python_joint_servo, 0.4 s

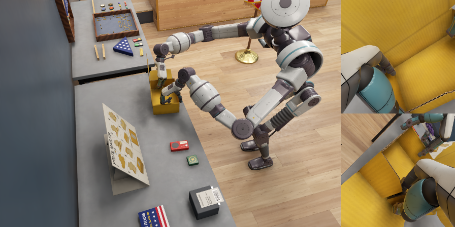R joints 90 42 -57 84 92 -65 -68, 841 -168 29, 31 2 -95, -4 100 1, 0, tips 19 47 152, 30 64 154, 6 65 154. L joints 85 28 -51 103 34 -94 50, 792 60 71, -8 2 -100, -100 2 8, 76, tips 24 10 152, 19 -115 156, 8 -58 97. Torso joints 379. Base. Camera 967 1316 1303, -9 -68 -72, -99 16 -2
right.servo_j([1.570, 0.730, -0.996, 1.468, 1.598, -1.129, -1.191])
right.gripper.move(0.000)
right.move_thumb(0.019, 0.047, 0.152)
right.move_index(0.030, 0.064, 0.154)
right.move_middle(0.006, 0.065, 0.154)
left.servo_j([1.487, 0.486, -0.896, 1.795, 0.588, -1.646, 0.868])
left.gripper.move(0.076)
left.move_thumb(0.024, 0.010, 0.152)
left.move_index(0.019, -0.115, 0.156)
left.move_middle(0.008, -0.058, 0.097)
torso.move(0.379)
base.move(0.000, 0.000, 0.000)

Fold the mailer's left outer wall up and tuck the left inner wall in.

right.servo_j([1.569, 0.730, -0.997, 1.470, 1.596, -1.128, -1.189])
right.move_thumb(0.023, 0.070, 0.143)
right.move_index(0.029, 0.052, 0.149)
right.move_middle(0.006, 0.057, 0.150)
left.servo_j([1.504, 0.447, -0.929, 1.785, 0.544, -1.676, 0.881])
left.gripper.move(0.084)
left.move_thumb(0.021, 0.013, 0.152)
left.move_index(0.021, -0.130, 0.153)
left.move_middle(0.009, -0.055, 0.093)
base.move(0.000, 0.000, -0.001)
